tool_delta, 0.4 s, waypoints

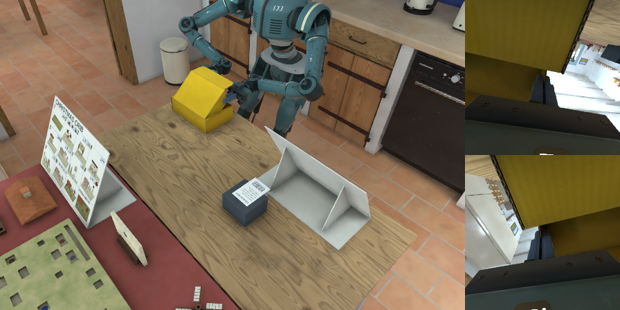R -186 900 1447, -73 -3 -69, 69 -3 -73, 2. L -32 899 1287, -70 -3 -72, 72 2 -70, 2. Base. Camera 1816, 0 69 72, 100 0 0

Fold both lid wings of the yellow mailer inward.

R500499501500501500522 L504503501498502501498 B500500500
